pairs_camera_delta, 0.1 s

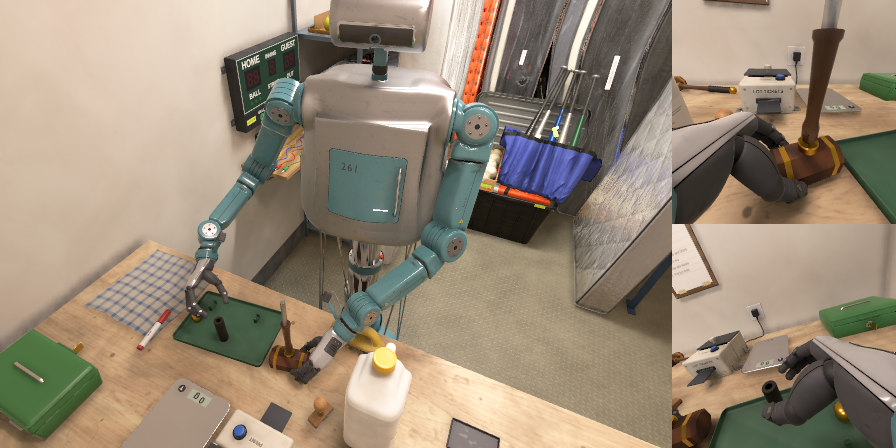R -333 226 1010, 59 80 -11, -71 45 -54, 49, tips 15 15 125, 21 79 125, 4 79 125. L -95 361 966, -66 46 59, 24 -62 75, 51, tips 15 -13 125, 21 -78 125, 5 -78 126. Base. Camera 1829, 1 -77 -64

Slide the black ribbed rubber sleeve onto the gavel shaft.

R: position x=-11 y=+19 z=+21 rotation rx=-0.5 ry=+2.0 rz=+1.5 grip=+1 thumb thumb_x=+0 thumb_y=+0 thumb_z=+0 index index_x=+0 index_y=+0 index_z=+0 middle middle_x=+0 middle_y=+0 middle_z=+0 | L: position x=+1 y=+2 z=+1 rotation rx=+0.0 ry=+0.1 rz=-0.1 grip=-15 thumb thumb_x=-2 thumb_y=-16 thumb_z=-2 index index_x=+1 index_y=+9 index_z=-1 middle middle_x=+0 middle_y=+5 middle_z=-1 | base forward=+0 left=+0 turn_left=+0.0
